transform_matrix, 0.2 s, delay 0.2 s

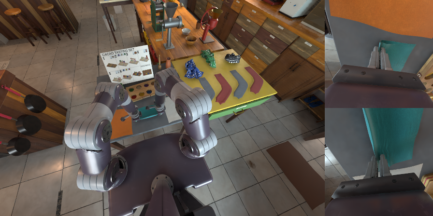R 405 -117 21, 11 0 -99, 99 0 11, 11. L 404 68 20, 11 0 -99, 99 0 11, 7. Base. Camera 6 -20 845, 47 -14 -87, -30 -96 0
right matrix: -0.003 0.994 0.107 0.405 1.000 0.003 0.000 -0.117 0.000 0.107 -0.994 0.021; gripper: 0.011
left matrix: 0.000 0.994 0.106 0.404 1.000 0.001 -0.004 0.068 -0.004 0.106 -0.994 0.020; gripper: 0.007
base: 0.000 0.000 0.000

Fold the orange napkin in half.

right matrix: -0.002 0.994 0.107 0.392 1.000 0.002 0.009 -0.117 0.009 0.107 -0.994 0.022; gripper: 0.045
left matrix: 0.005 0.995 0.096 0.389 1.000 -0.004 -0.003 0.068 -0.002 0.096 -0.995 0.021; gripper: 0.044
